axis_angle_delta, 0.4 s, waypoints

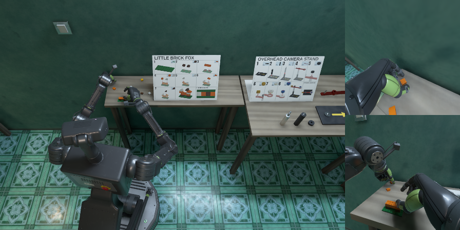R 569 66 826, 25 72 -64, 88 10 46, 15, tips 15 26 124, 15 68 125, 6 44 74, -9 40 66, -21 39 60. L 703 201 795, 44 -25 -86, -50 -86 0, 15, tips 16 -26 124, 15 -68 125, 7 -43 74, -10 -40 66, -21 -39 60. Base. Camera -354 -431 2108, 54 10 -84, 19 -98 0

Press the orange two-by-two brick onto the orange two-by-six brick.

right position: 0.1 0.0 -0.4; rotation: -0.34 0.94 -0.07 0.1; gripper: 1.7; thumb: -0.2 -0.2 0.0; index: 0.0 0.0 0.0; middle: 0.0 0.0 0.0; ring: 0.0 0.0 0.0; little: 0.0 0.0 0.0
left position: 0.0 -0.1 -0.5; rotation: 0.07 0.99 0.12 0.2; gripper: 1.6; thumb: -0.2 0.2 0.1; index: 0.0 0.0 0.0; middle: 0.0 0.0 -0.1; ring: 0.0 0.0 -0.1; little: 0.0 0.0 0.0
base: 0.0 0.0 0.0
